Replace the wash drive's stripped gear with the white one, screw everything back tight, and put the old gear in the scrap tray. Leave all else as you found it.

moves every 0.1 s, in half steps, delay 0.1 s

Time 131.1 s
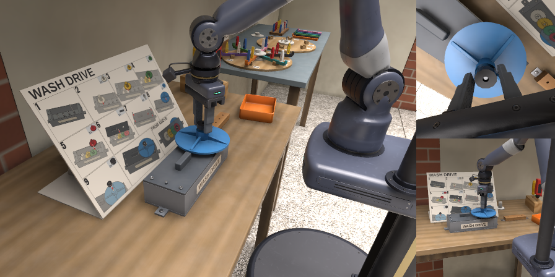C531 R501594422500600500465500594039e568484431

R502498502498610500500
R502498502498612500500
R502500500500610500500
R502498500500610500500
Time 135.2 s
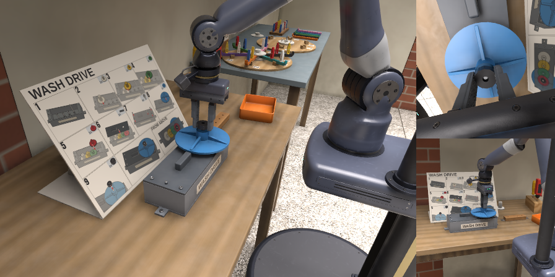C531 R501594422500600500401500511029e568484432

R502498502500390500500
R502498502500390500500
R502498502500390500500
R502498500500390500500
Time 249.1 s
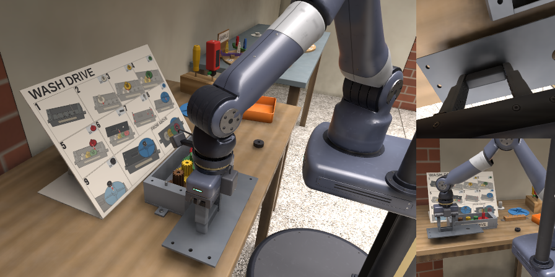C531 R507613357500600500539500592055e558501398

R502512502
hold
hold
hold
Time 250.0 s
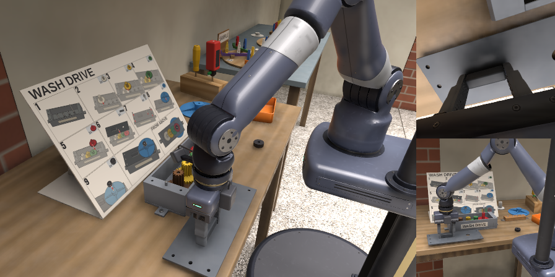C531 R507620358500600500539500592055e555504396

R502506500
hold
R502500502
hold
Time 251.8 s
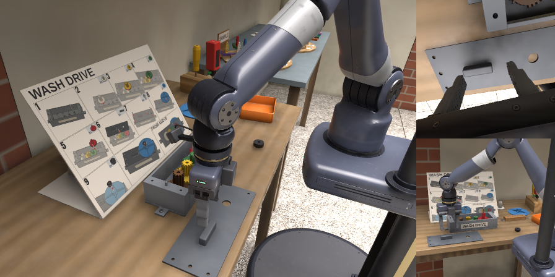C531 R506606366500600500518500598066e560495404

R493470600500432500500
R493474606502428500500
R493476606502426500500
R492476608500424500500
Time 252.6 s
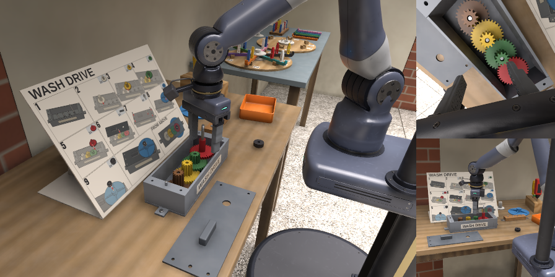C531 R502596411500600499421500562066e567485427

R497510566502454500500
R498528544500470500500
R499542524500484500500
R499544510502492500500
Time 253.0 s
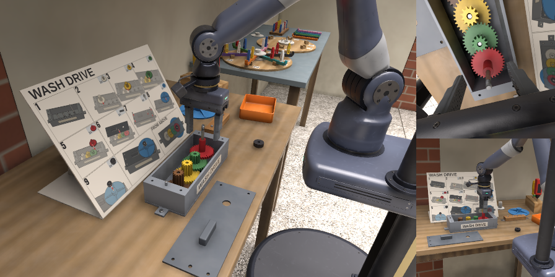C531 R501602421500600499408500540066e563486431

R502536504
R502522502
R502508502
hold
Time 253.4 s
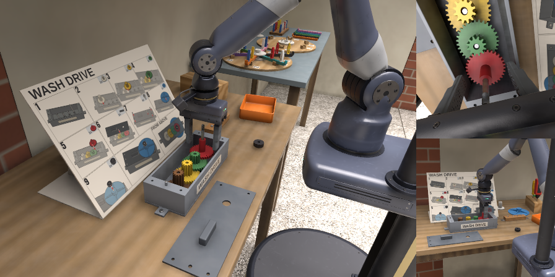C531 R501607422500600500408500539066e560488431

hold
R502498500500500500460
R502498500500500500460
R500498500500500502460
R500500502500500502460
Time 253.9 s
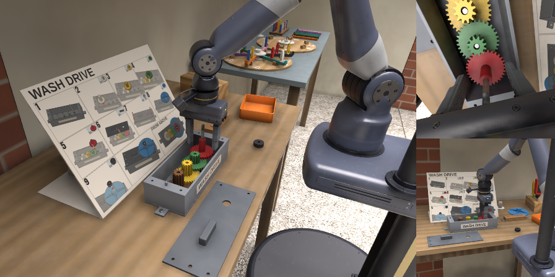C531 R501607422500600500408500539052e560488430

R502500502500500500460
R502498502498500500461
R502498500
R502498500500500500500
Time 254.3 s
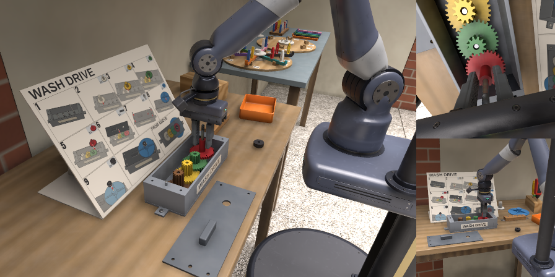C531 R501607422500600500408500539018e560488431

hold
hold
R502492502
R502478502
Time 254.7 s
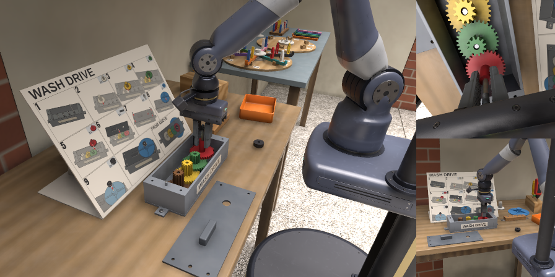C531 R501607422500600500408500539017e560488431

R502464502
R502458500
R502454500
R502454502
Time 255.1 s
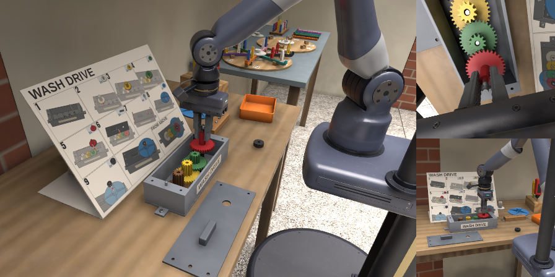C531 R501599422500600500408500539017e566485431

R502454502
R502456500
R500456500
R500454502
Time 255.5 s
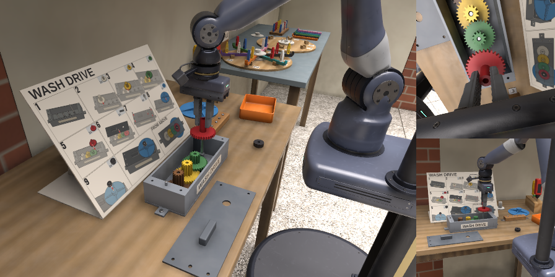C531 R501590422500600500408500539017e571482432

R504452502
R506448500
R512456495
R525472489
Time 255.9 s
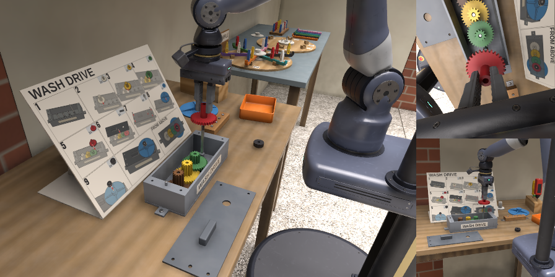C531 R502579421500600500408500539017e577480433

R541494484
R555514477
R565534473
R570554472
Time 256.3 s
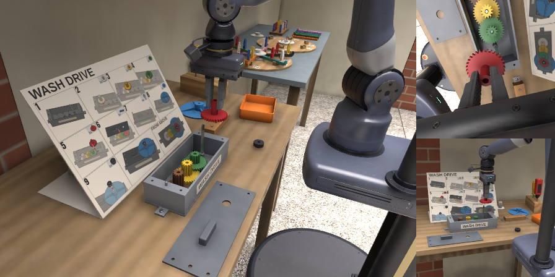C531 R512579417500600500408499539017e584477432

R561574475
R549590480
R533590488
R518580493
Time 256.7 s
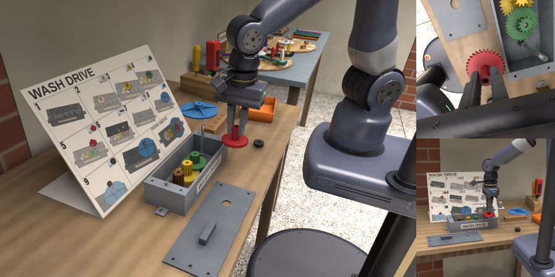C531 R524597412500600500408500539017e580479429

R508566498
R504548500
R502528502
R502512502
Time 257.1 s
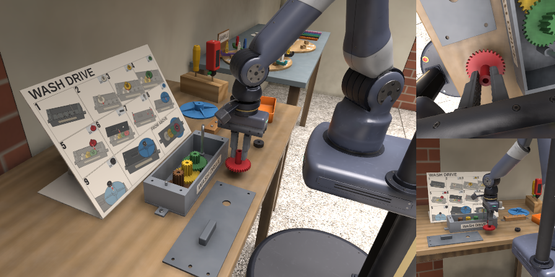C531 R525610411500600500408500539017e571483426

hold
hold
R502508500
R502518500
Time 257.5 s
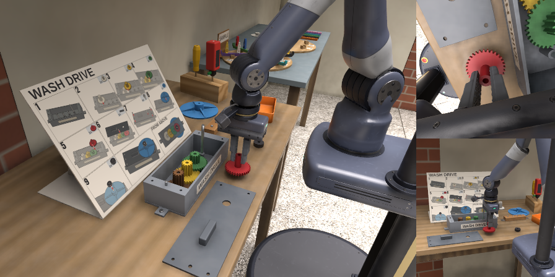C531 R525611411500600500408500539017e570483426

R500520502
R500516502
R502512502
R502508500
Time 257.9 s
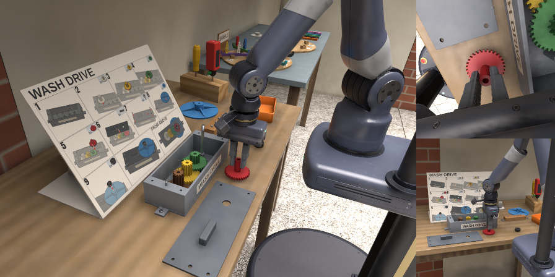C531 R525616411500600500408500539017e567485425

hold
hold
hold
R502500502500500500527
hold
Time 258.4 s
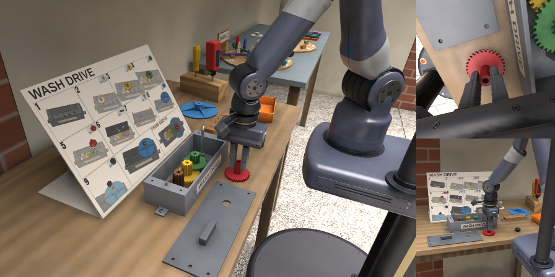C531 R525616411500600500408500539017e567485424

hold
hold
hold
hold
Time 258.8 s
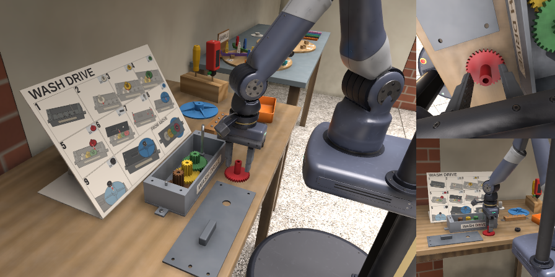C531 R525617411500600500408500539044e566485424

R500488502
R500468502
R494452502
R482446501
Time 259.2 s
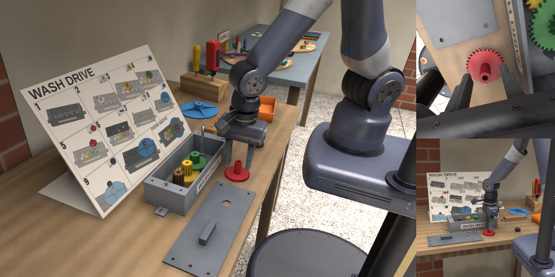C531 R525613411500600500408500539044e569484425

R460450502
R434458503
R420470502
R416482502
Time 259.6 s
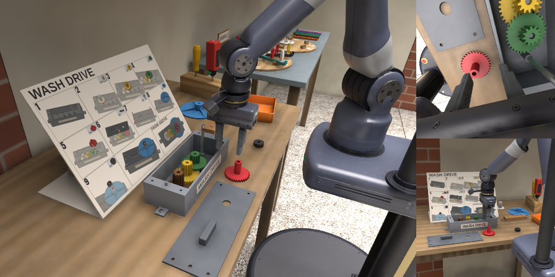C531 R514602411500600500408500539044e570483427

R424498502
R444514503
R464528502
R482542501
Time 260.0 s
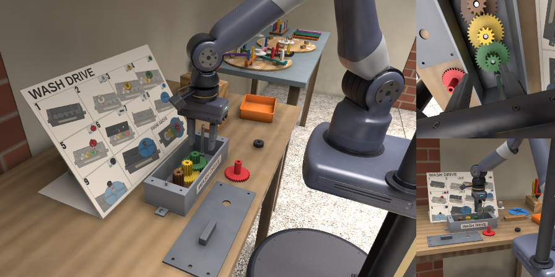C531 R499603412500600500408500539044e559489426

R494544502
R500534502
R502520502
hold
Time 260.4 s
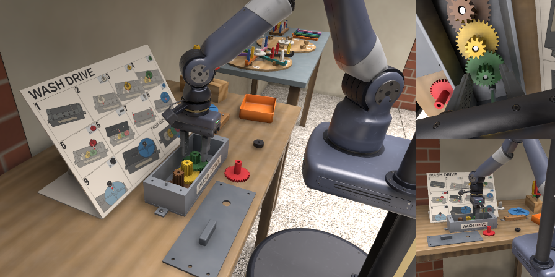C531 R497611412500600500408500539044e555492425

R502500500
hold
hold
R502498502500500500460
R502498502500500500460
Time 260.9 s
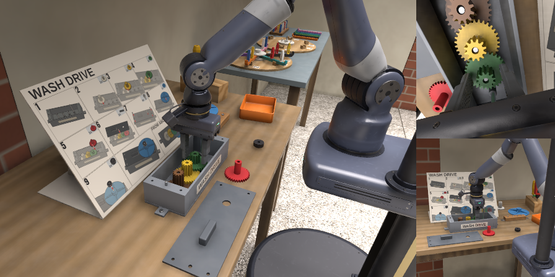C531 R497612412500600500408500539044e555493425

R502498502500500500461
hold
hold
hold
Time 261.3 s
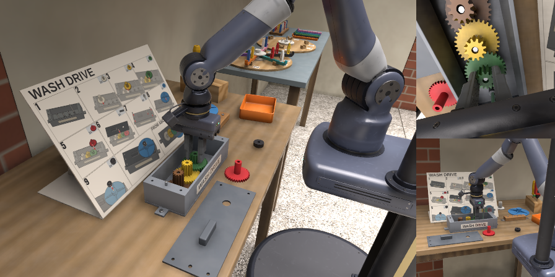C531 R497612412500600500408500539022e555493425

R502492500
R502476500
R500458502
R502446502
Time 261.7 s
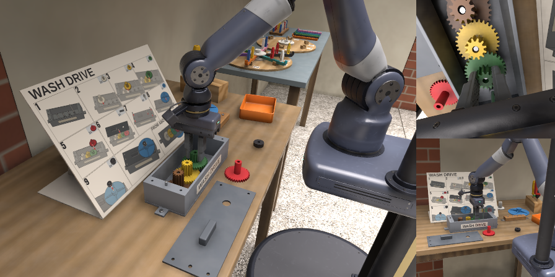C531 R497609412500600500408500539022e557491426

R502434500
R500418500
R502412502
R504416502
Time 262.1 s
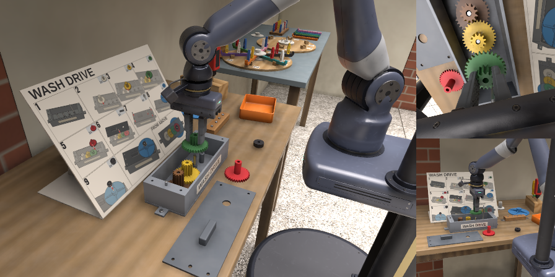C531 R497593411500600500408500539022e566485428

R510430501
R522450501
R538470500
R556492501
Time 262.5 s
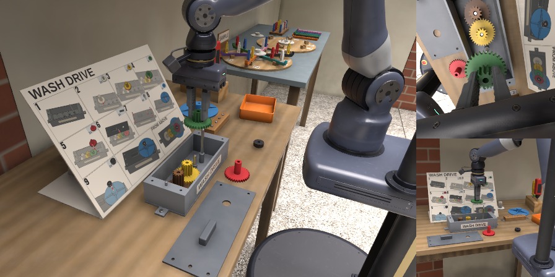C531 R500580412500600500408500539022e574481429

R572514508
R585532516
R589550531
R582564548
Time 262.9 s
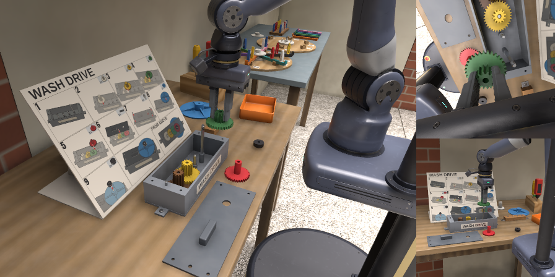C531 R516584414500600500408500539022e585477431

R571572560
R557574561
R541574552
R528568537
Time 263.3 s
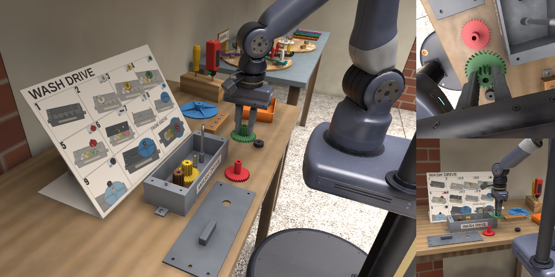C531 R530601426500600500408500539022e583478434

R517558523
R507546512
R504528506
hold
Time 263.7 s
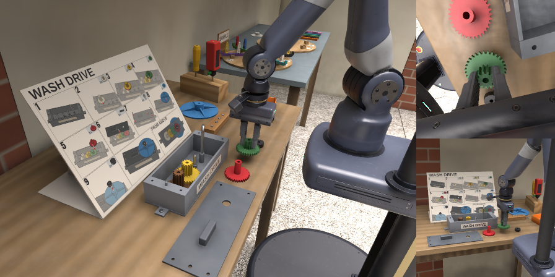C531 R533613431500600500408500539022e574481434

hold
hold
R500500500
R500506500
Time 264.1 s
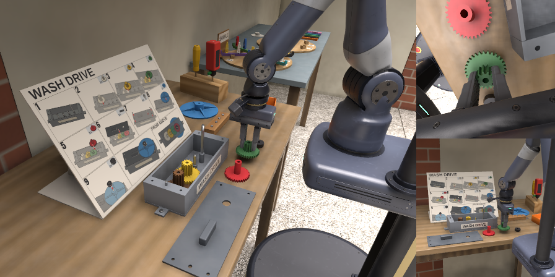C531 R533613431500600500408500539022e574481434

R502516500
R502522500
R502520502
R502516502
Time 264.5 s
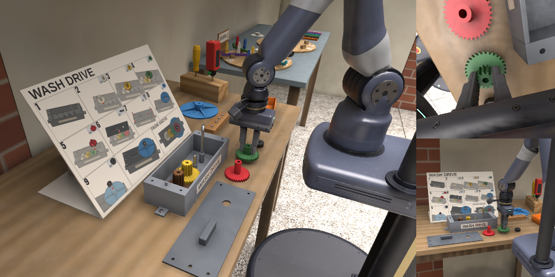C531 R533617430500600500408500539022e570483434

R500510500
R500506500
hold
hold
